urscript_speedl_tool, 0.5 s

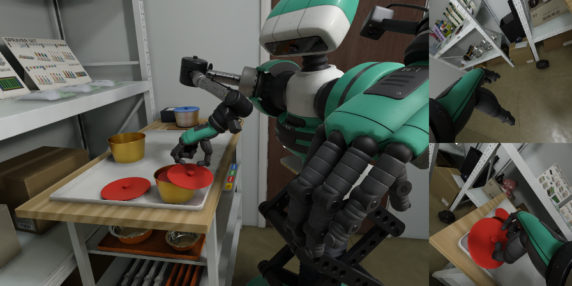R -80 303 691, -19 97 11, -98 -18 -7, 18, tips 17 24 106, 17 70 108, 6 44 74, -10 40 66, -21 39 60. L 122 146 213, 0 100 0, 96 0 29, 96, tips 15 12 123, 21 -106 124, 4 -106 125, -13 -107 122, -28 -104 102. Base. Camera 414, -1 32 95, 100 4 0

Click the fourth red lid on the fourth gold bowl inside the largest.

speedl(in_tool([0.002, -0.002, 0.042, 0.00, 0.00, -0.01]), a=5) # right
rq_move(219) # right
set_thumb([0.001, 0.006, 0.000]) # right
set_index([0.001, -0.009, 0.000]) # right
set_middle([0.000, 0.000, 0.000]) # right
set_ring([0.000, 0.000, 0.000]) # right
set_little([0.000, 0.000, 0.000]) # right
speedl(in_tool([0.000, 0.000, 0.000, 0.00, 0.00, 0.00]), a=5) # left
rq_move(0) # left
set_thumb([0.000, 0.000, 0.000]) # left
set_index([0.000, 0.000, 0.000]) # left
set_middle([0.000, 0.000, 0.000]) # left
set_ring([0.000, 0.000, 0.000]) # left
set_little([0.000, 0.000, 0.000]) # left
set_base([0.000, 0.000, 0.000])
